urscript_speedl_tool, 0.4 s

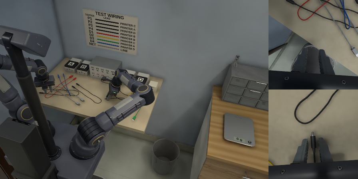R -154 1101 1154, -42 90 -5, -12 0 99, 21. L -523 976 1078, -4 98 21, 98 0 20, 24. Base. Camera 1116, 2 66 75, 100 -3 0

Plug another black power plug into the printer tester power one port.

speedl(in_tool([0.000, -0.001, 0.002, 0.00, 0.00, 0.00]), a=5) # right
rq_move(254) # right
speedl(in_tool([0.000, 0.000, 0.000, 0.00, 0.00, 0.00]), a=5) # left
rq_move(200) # left
set_base([0.000, 0.000, 0.000])
